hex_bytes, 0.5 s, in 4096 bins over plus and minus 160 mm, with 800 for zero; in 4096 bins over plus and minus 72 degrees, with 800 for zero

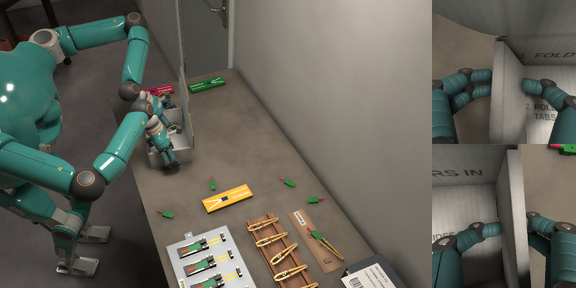R -150 976 846, 39 91 -14, 15 -21 -96, 5, tips 0 -11 129, 12 11 130, -12 11 131. L -166 961 1058, 60 76 24, 19 16 -97, 36, tips 0 31 130, 12 -22 131, -12 -22 131. Base. Camera 986, -1 72 69, 100 1 0

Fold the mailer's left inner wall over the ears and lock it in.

7FF7FA801800800800FFF8008077EA80080180E80080780E8297A582A84082A834C9A8008287FF80085880080085B804800800800
